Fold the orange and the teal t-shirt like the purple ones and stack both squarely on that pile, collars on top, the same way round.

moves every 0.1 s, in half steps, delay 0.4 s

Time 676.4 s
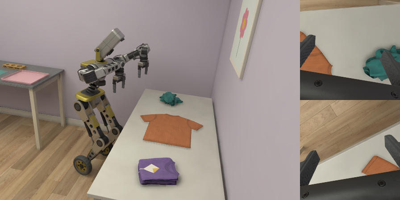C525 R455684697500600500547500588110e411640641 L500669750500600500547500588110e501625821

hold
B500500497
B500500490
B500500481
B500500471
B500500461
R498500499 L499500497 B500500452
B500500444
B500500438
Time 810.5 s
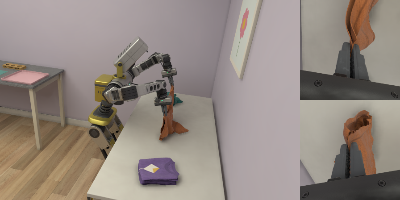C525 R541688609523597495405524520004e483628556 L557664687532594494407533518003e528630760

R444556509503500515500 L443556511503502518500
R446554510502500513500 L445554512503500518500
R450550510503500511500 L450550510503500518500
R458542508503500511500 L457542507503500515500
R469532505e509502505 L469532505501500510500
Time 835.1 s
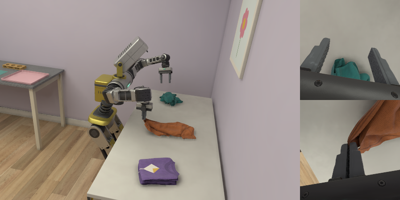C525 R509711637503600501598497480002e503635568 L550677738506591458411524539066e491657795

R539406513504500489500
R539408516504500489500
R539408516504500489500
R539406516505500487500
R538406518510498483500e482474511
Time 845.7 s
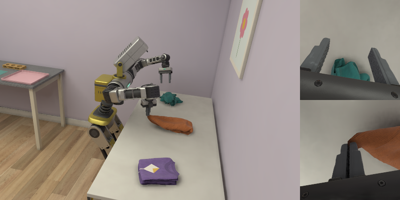C525 R515715658500600500592500539002e517638590 L550677738506591458411524539066e491657795

R509474492500484493500
R511470493501482491500
R514466492501480491500
R515460490501478491500
R517456491502476489500
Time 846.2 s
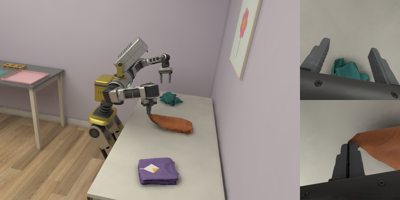C525 R517711657504600501588496547002e515635588 L550677738506591458411524539066e491657795

R518454492503474488500
R518452492501472487500
R516448493501470487500e475478479
R515448495501470487500
R516448496501472487500
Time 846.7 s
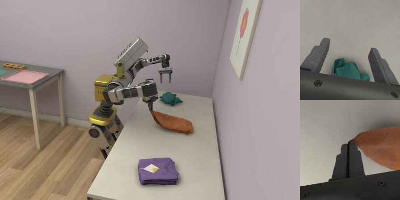C525 R521701655513599503576488564002e511631583 L550677738506591458411524539066e491657795

R518448497503472488500
R516446496503472488500
R514446496501472487500
R514446499501472487500
R514446499501470487500
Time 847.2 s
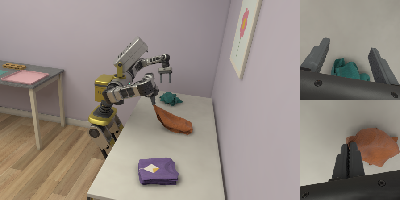C525 R525687653524597509554479581002e505627576 L550677738506591458411524539066e491657795

R513446498501470487500
R512444500501472487500e483494486
R511444502503472488500e484492488
R511444502503472488500
R511444502502472485500
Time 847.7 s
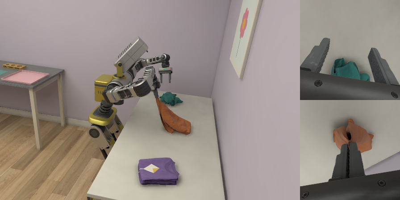C525 R529672652532593518527473592002e500626571 L550677738506591458411524539066e491657795

R510444503500472484500
R510444503501474482500
R510442503504476481500
R509442505505476480500
R509440508503476479500
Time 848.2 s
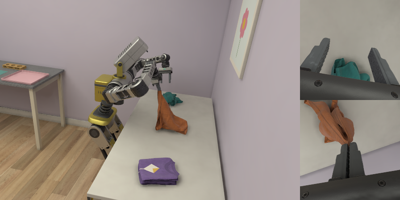C525 R532657652537588529498470595002e497625568 L550677738506591458411524539066e491657795

R511440509503476479500e494494499
R508440509503476479500e494494499
R508440509502476480500e497496501
R509440512502476480500
R508438514505476480500
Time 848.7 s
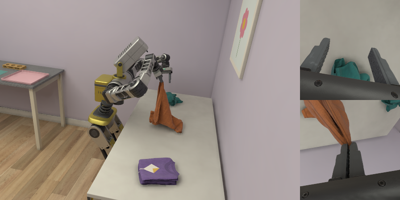C525 R535641653545580540470471591002e495624566 L550677738506591458411524539066e491657795

R506438513505476480500
R506438513502474480500
R507438516502474480500
R507438516503476479500
R507438516505476480500
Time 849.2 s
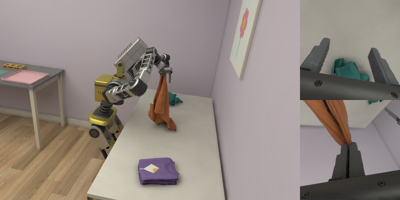C525 R537624656549570553446477581002e495623568 L550677738506591458411524539066e491657795

R504440516504478481500
R504444516504480481500e506488517
R503448515503480483500e504488516
R502454513502482485500
R502458513501484487500
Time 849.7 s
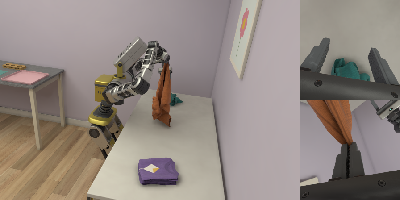C525 R539607660547559566425488565002e498622572 L550677738506591458411524539066e491657795

R500462512503486488500
R498468511502488489500e527510529
R498474511501490491500e550528550
R498480511500492493500e561540570
R501484505501494494500e560544581
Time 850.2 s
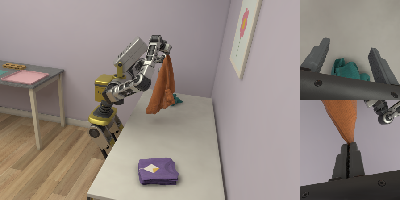C525 R540593664542551575413499550002e500618578 L550677738506591458411524539066e491657795

R505492499503498499500e536530553
Re512512519
hold
hold
hold
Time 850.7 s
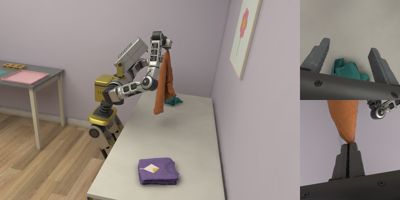C525 R540587666539547579409506542002e512625592 L550677738506591458411524539066e491657795

hold
hold
hold
hold
hold
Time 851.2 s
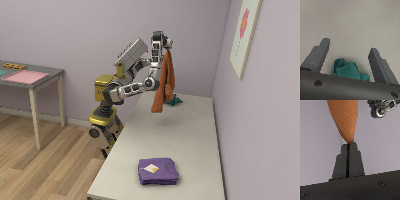C525 R540586666539547579409505542002e514627595 L550677738506591458411524539066e491657795

hold
hold
hold
hold
hold
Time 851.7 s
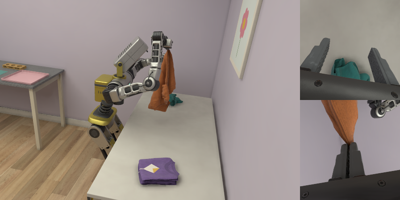C525 R540586666539547579409505542002e514627595 L550677738506591458411524539066e491657795

hold
hold
hold
hold
hold
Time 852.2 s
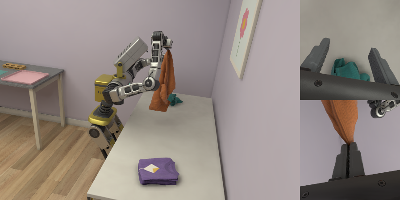C525 R540586666539547579409505542002e514627595 L550677738506591458411524539066e491657795

hold
hold
hold
hold
hold
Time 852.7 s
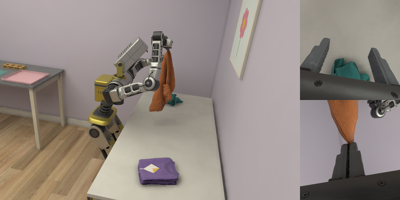C525 R540586666539547579409505542002e514627595 L550677738506591458411524539066e491657795

hold
hold
hold
hold
hold
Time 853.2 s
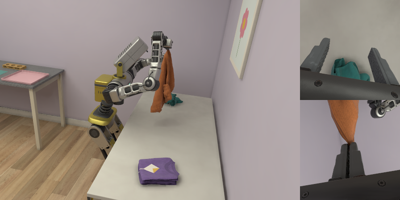C525 R540586666539547579409505542002e514627595 L550677738506591458411524539066e491657795

hold
hold
hold
hold
hold
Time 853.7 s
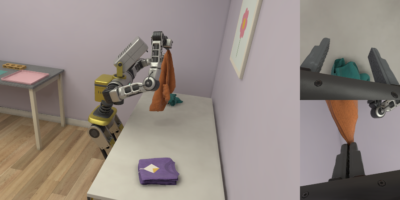C525 R540586666539547579409505542002e514627595 L550677738506591458411524539066e491657795

hold
hold
hold
hold
hold
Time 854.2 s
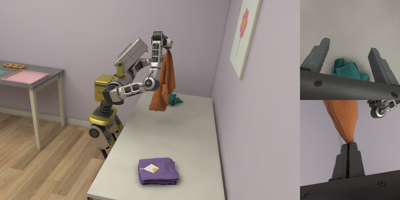C525 R540586666539547579409505542002e514627595 L550677738506591458411524539066e491657795

hold
hold
hold
hold
hold
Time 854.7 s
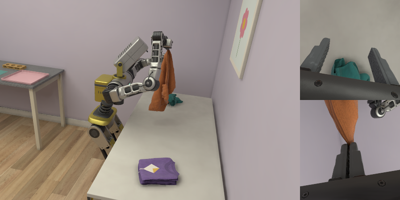C525 R540586666539547579409505542002e514627595 L550677738506591458411524539066e491657795

hold
hold
hold
hold
hold
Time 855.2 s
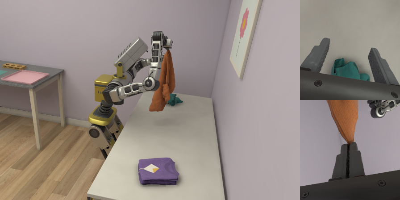C525 R540586666539547579409505542002e514627595 L550677738506591458411524539066e491657795

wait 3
L499498497499500502489
R500500500500502500500 L501498494496498502500
R501500498502504501500 L502498492495498501500
R503500499502506501500 L501496491492498502500
R504500498501506503500 L501496487492496502500
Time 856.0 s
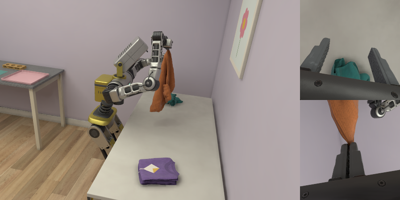C525 R540586666539547579409505542002e514627595 L550677738506591458411524539066e491657795

R504498498501506503500 L502496485491496504500
R504498498501508503500 L502494485489496503500
R504500498501510503500 L503492483486494504500
R504500498501510503500 L502492480485494505500
R506500497502512504500 L503492479485494505500
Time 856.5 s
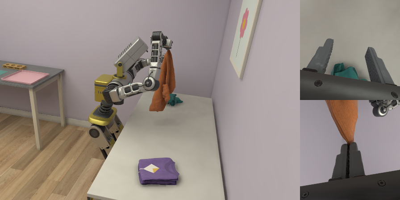C525 R541586666542547578411503546002e514627594 L551676735505588453410525535055e491657795

R506500497502514504500 L502492476485492505500
R506500497501514505500 L503490474483492506500
R506500497501514505500 L503490474480492507500
R507498495501514505500 L504490472480492507500
R506500497501514505500 L504488472480492507500
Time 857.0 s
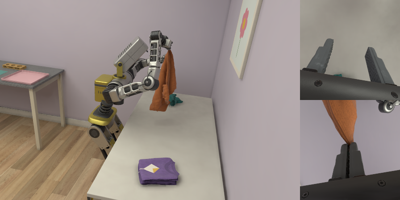C525 R542586665548547574417499555002e513625594 L551674730504581442407524527055e491657795

R506500497502514504500 L504488472480492507500
R507500495502516504500 L504490472480490507500
R507498495501516505500 L504488472480490507500
R506500497501514505500 L503488474480492507500
R506500497501514505500 L505488475481492505500
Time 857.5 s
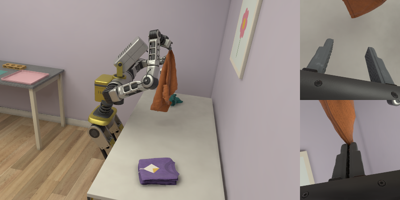C525 R544586664555549568425494566002e512623593 L552671722504570429404522515055e491657795

R507500495503516506500 L506488473481490505500
R505500496503516506500 L504488472480490507500
R505500496502516504500 L503488474480492507500
R507500495502514504500 L505488475480492507500
R507500495501514505500 L505488475480492507500
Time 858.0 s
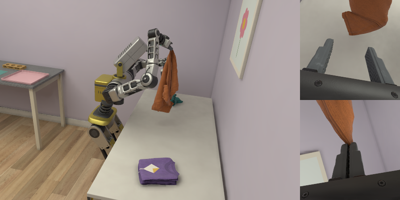C525 R546586663562551560435489575002e510621594 L554667715507556417402517503055e490658796

R505500496501514505500 L505488475483492506500
R504500498501514505500 L504490477484492504500
R505500496502512504500 L503490479484494504500
R505500496501510503500 L506492482485494505500
R505500496501510503500 L505492484488494505500
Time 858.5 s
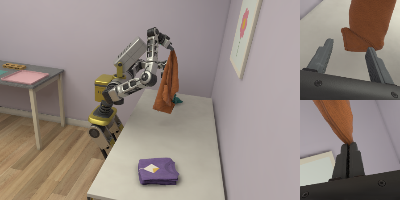C525 R548586661567553552447485583002e509619594 L555664707511540409401510493055e490658796

R504500498501508503500e489488498 L504492486488494505500
R504500498501508503500 L503494488489496503500
R502498497501506503500 L502494489492496502500
R500500500501506503500 L502494489492496502500
R502500501 L502496492
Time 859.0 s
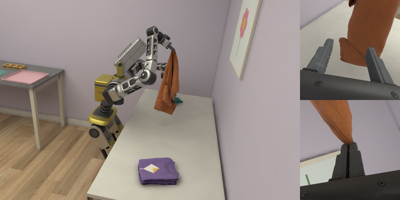C525 R549586661570554546457482588002e508616595 L556662702515528405401504486055e490658796

R503500499502504501500 L500498496496498502500
L501498498
hold
hold
hold
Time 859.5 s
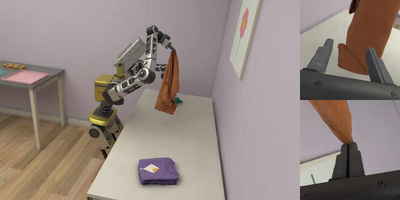C525 R549586660571556542462481590002e506615596 L556660700517522404402500482055e490659796

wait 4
L500500500498500499500
hold
L501500498500502500482
L506494494500504500500
L512490486501508498500
L519486479503514499500
L523482472503516499500
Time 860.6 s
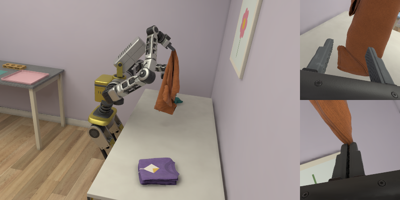C525 R550586660572556542462480590002e506615595 L557660699518521404402500482055e490659796

L523484465502518501500
L522488462502520501500
L520492458503520499500
L516496456503518499500
L514500452501514498500
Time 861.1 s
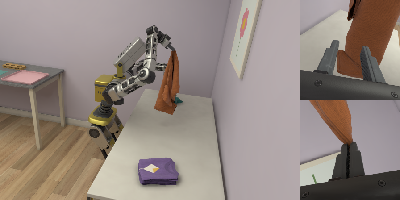C525 R550586660572555542462480590002e506615595 L560657695508522403400500491037e499657792

L512504451500508500500
L508508449
L507512451
L504512461
L502508476
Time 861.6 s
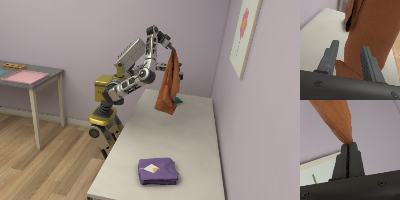C525 R550586660572555542462480590002e506615596 L565655683491524403400501509037e516655783

L500504488e506496494
Le501492498
hold
hold
L500502493500500500491
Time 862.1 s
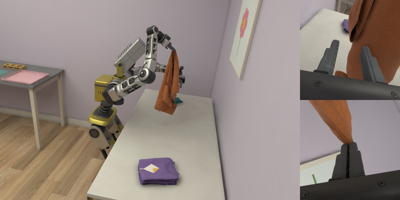C525 R550586660572556542462480590002e506615596 L567658672490524403401500510037e523656777

L501502482
L500506472
L500508468
L499508465
L498506467
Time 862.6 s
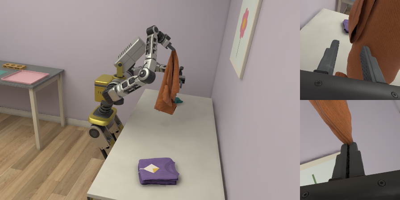C525 R550586660572556542462480590002e506615596 L567658671490524403401500510032e523655777

L500506472
L500504479
L500502488
hold
L500500500
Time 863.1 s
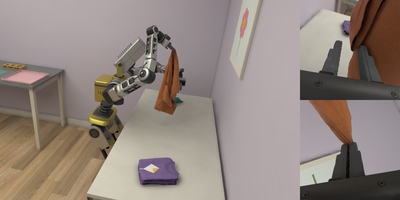C525 R550586660572556542462480590002e506615595 L566660662490524403401500510028e527655772

hold
hold
hold
hold
L500500500500500500472
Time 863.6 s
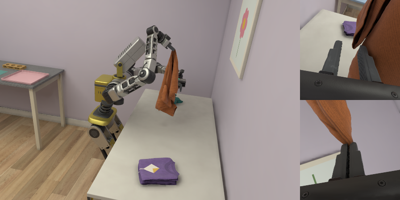C525 R550586660572555542462480590002e506615595 L566660659490524403401500510028e529655770

hold
hold
hold
hold
hold
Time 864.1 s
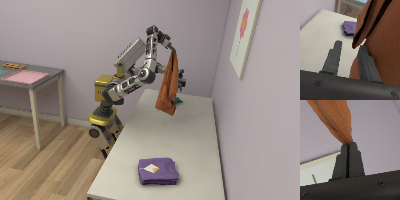C525 R550586660572555542462480590002e506615595 L566660659490524403401500510017e529655770

hold
hold
hold
hold
hold
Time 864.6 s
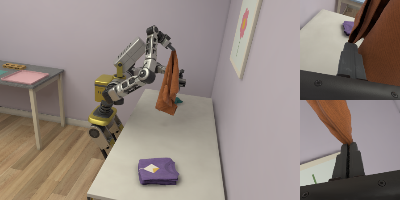C525 R550586660572555542462480590002e506615595 L566660659490524403401500510000e529655770

hold
hold
hold
hold
hold
hold
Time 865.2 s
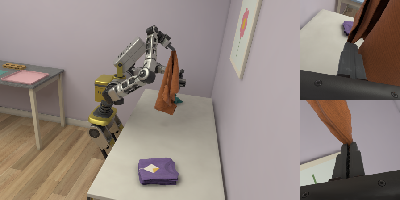C525 R550586660572555542462480590002e506615595 L566660659490524403401500510000e529655770

hold
hold
hold
hold
hold
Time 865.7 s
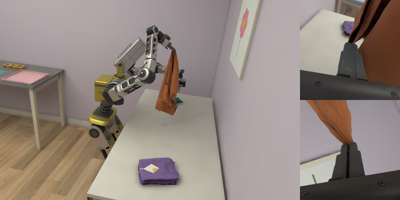C525 R550586660572555542462480590002e506615595 L566660659490524403401500510000e529655770

hold
L499502502500500500540
L499502502500500500540
L499502502500500500540
L498504499
L498504499
L497502501
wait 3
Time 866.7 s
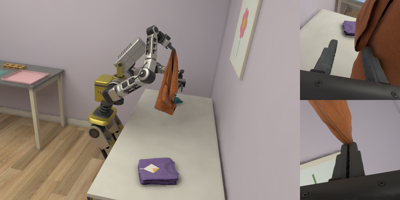C525 R550586660572555542462480590002e506615595 L566661660490524403401500510042e528655771

hold
hold
hold
hold
hold
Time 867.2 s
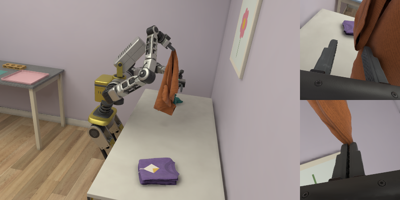C525 R550586660572555542462480590002e506615595 L566661660490524403401500510042e528655771

hold
hold
hold
hold
hold
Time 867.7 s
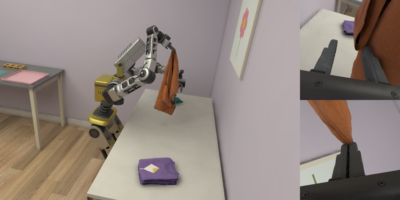C525 R550586660572555542462480590002e506615595 L566661660490524403401500510042e528655771

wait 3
L498502480
L495504465
L494504474
L498502492
hold
hold
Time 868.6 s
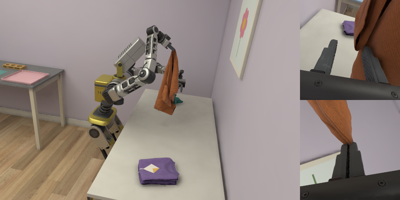C525 R550586660572556542462480590002e506615595 L566661658490524403401500510042e529655770

hold
hold
hold
hold
hold
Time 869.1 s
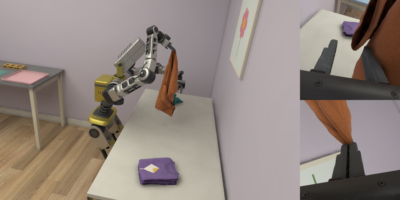C525 R550586660572555542462480590002e506615596 L565662655490524403401500510042e530655768

hold
hold
hold
hold
hold
